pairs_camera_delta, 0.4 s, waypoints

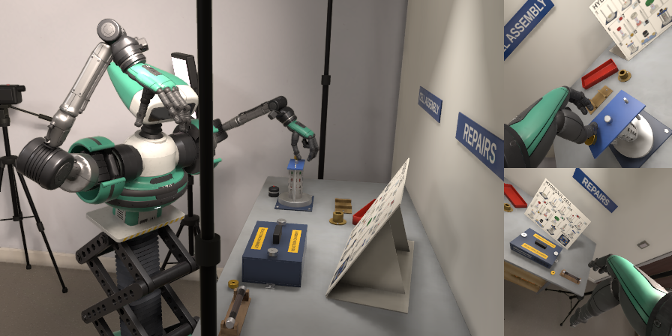R -203 -101 1088, -2 96 27, 97 9 -24, 96, tips 15 -12 123, 21 106 124, 4 106 125, -13 107 122, -28 104 102. L 194 -41 1798, 4 97 25, -91 -7 42, 25, tips 17 -31 123, 24 -70 125, 6 -70 125, -10 -40 66, -21 -39 59. Base. Camera 629, 1 -96 -28

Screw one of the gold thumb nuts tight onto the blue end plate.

R: position x=+0 y=-1 z=+1 rotation rx=+0.1 ry=+0.5 rz=+0.1 | L: position x=-4 y=-8 z=+28 rotation rx=+0.2 ry=-0.1 rz=+0.4 grip=+11 thumb thumb_x=-3 thumb_y=+11 thumb_z=+1 index index_x=+0 index_y=+1 index_z=+0 middle middle_x=+0 middle_y=+1 middle_z=+0 ring ring_x=+0 ring_y=+0 ring_z=+0 little little_x=+0 little_y=+0 little_z=+0 | base forward=+0 left=+0 turn_left=+0.0
